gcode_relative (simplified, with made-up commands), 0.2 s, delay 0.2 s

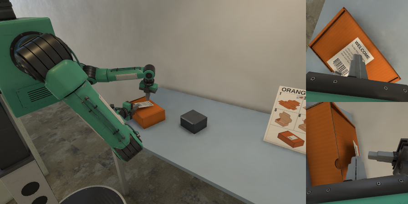R 560 6 104, 96 20 -18, 20 -5 98, 0. L 647 -9 132, 5 26 -96, 44 -87 -21, 0. Base. Camera -69 -840 712, 59 64 -49, 70 -71 -8

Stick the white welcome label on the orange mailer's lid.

T1 G91 G1 X0.0 Y0.0 Z0.0 A0.0 B0.0 C0.0 S0.0
T2 G91 G1 X-0.7 Y0.5 Z-13.7
